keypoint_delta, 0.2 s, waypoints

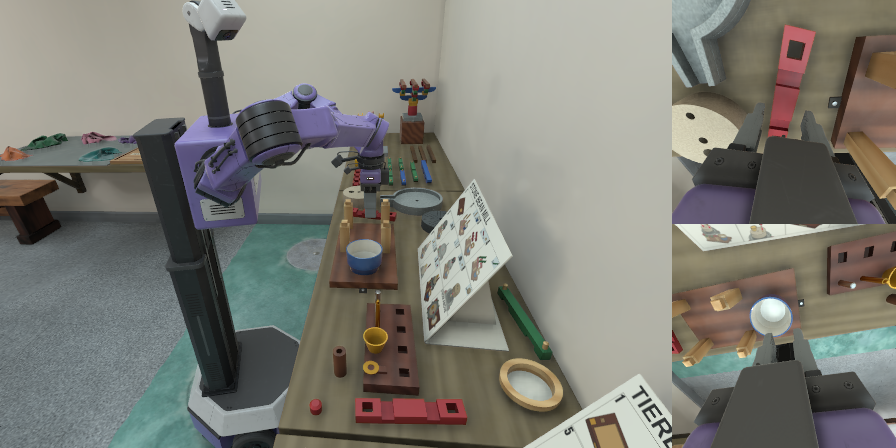R 75 421 851, 0 100 -1, -11 -1 -99, 28. L 109 590 1263, 0 100 0, -33 0 -94, 54. Base. Camera 1434, -2 47 88, 100 4 0

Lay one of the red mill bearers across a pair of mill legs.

R507435440497501493497499494 L500509499500501500500501500 B500500500
